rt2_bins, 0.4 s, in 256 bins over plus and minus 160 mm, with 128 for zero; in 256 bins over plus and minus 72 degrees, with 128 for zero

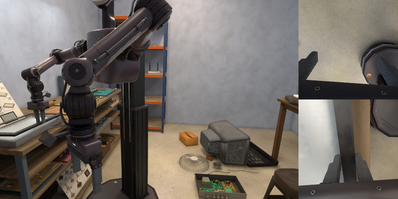R 351 -322 836, 0 6 -100, -61 79 5, 25. L 439 456 896, 0 0 -100, 0 -100 0, 110. Base. Camera 634 899 1223, -68 -69 -23, -71 70 1

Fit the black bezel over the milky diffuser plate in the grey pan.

0 129 131 119 127 128 128 254 128 128 128 128 128 128 0 128 128 128
